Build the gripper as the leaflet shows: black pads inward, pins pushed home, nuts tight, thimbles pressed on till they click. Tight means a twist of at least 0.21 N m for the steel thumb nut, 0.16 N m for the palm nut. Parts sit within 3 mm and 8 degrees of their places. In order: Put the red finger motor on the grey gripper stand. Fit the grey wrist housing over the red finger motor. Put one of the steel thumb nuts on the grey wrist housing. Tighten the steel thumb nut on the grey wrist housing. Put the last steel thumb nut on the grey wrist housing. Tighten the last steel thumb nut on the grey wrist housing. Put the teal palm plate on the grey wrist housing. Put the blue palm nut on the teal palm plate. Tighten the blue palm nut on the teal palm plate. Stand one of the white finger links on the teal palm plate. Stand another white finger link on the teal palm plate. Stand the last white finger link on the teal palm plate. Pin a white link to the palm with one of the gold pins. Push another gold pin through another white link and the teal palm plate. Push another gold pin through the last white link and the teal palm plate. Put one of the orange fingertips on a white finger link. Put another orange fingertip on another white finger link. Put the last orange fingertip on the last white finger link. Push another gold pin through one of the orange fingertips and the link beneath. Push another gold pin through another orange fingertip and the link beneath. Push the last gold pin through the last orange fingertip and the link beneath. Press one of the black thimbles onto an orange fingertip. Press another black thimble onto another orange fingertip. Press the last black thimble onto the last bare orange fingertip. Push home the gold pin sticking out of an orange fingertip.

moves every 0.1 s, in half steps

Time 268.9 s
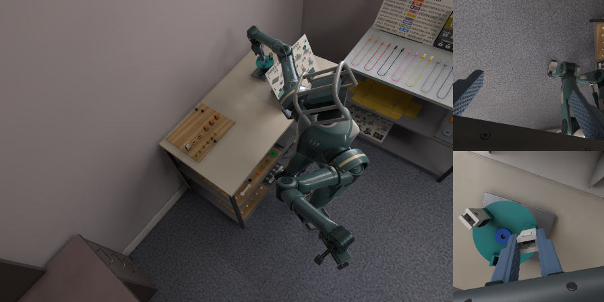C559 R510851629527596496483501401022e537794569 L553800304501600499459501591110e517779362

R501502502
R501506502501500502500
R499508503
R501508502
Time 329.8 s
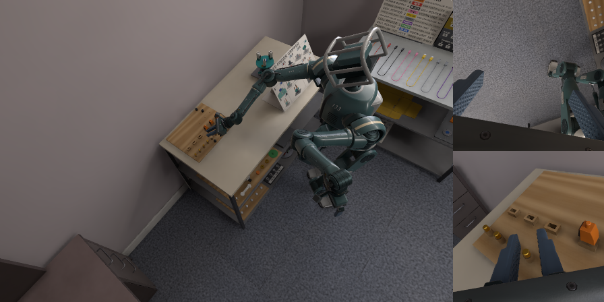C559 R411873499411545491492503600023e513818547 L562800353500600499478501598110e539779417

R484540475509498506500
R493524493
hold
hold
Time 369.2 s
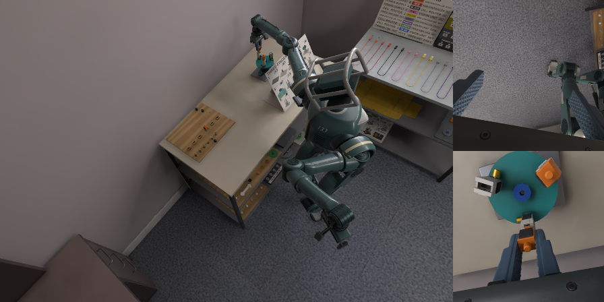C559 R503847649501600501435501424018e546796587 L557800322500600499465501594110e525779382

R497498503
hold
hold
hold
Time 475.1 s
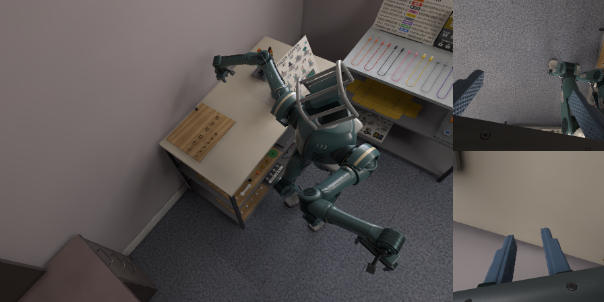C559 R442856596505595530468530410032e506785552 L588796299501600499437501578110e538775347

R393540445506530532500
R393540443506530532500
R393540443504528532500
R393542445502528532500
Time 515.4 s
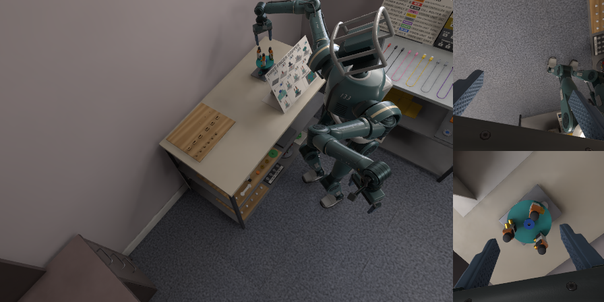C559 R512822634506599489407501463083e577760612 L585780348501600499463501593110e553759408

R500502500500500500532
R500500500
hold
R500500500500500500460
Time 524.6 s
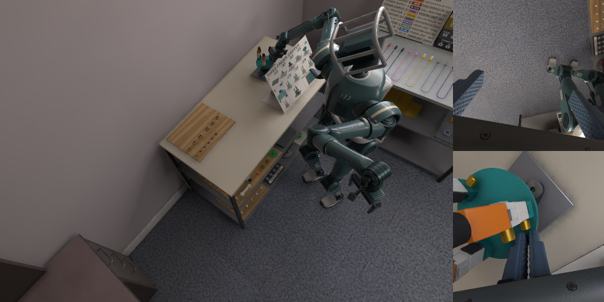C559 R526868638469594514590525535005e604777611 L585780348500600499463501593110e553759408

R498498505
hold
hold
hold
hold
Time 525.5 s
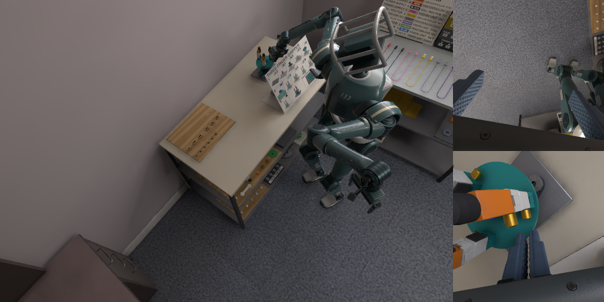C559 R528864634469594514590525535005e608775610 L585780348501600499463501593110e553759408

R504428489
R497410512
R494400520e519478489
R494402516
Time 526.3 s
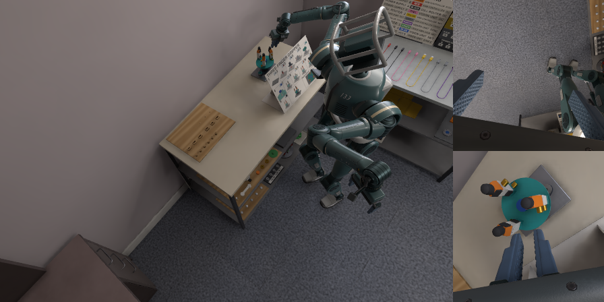C559 R527834635469594514590525536015e614766606 L585780348501600499463501593110e553759408

R500500500498500501540
R500500500498500501540
R500500500500500500540
R500500500500500500540
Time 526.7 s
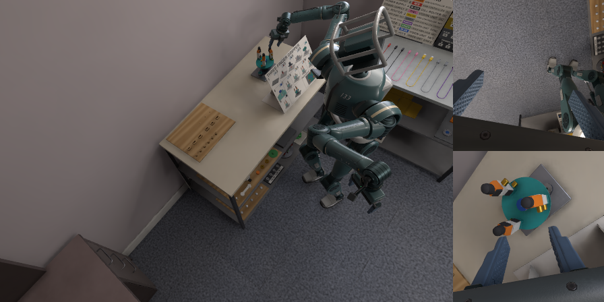C559 R527833635468594513590525535056e614766606 L585780348500600499463501593110e553759408

R500500500500500500540
R500500500500500500540
R500500500500500500536
hold
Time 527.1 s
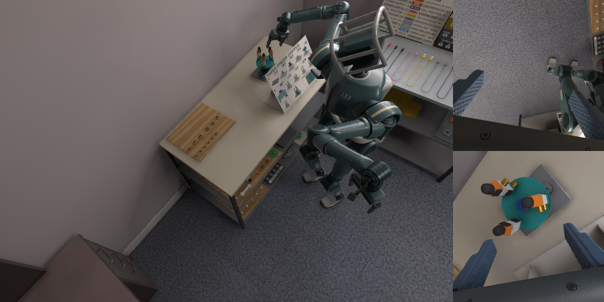C559 R527833635468594513590525535087e614766606 L585780348500600499463501593110e553759408

hold
hold
hold
hold
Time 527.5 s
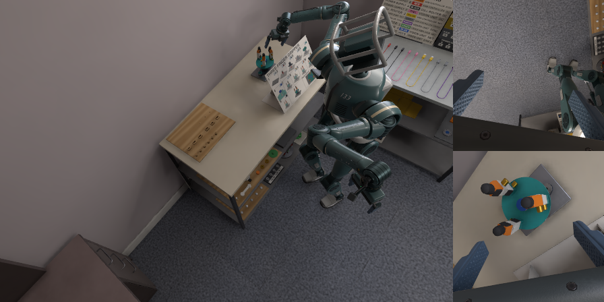C559 R527833635468594513590525535110e614766606 L585780348500600499463501593110e553759408

hold
hold
hold
hold
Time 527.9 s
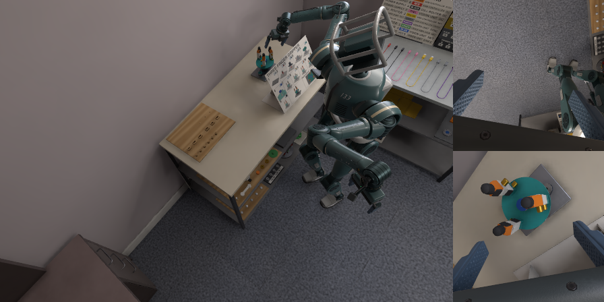C559 R527833635468594513590525535110e614766606 L585780348500600499463501593110e553759408

hold
hold
hold
hold
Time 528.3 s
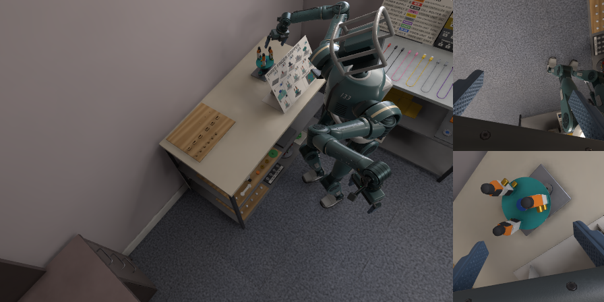C559 R527833635468594513590525535110e614766606 L585780348500600499463501593110e553759408

done
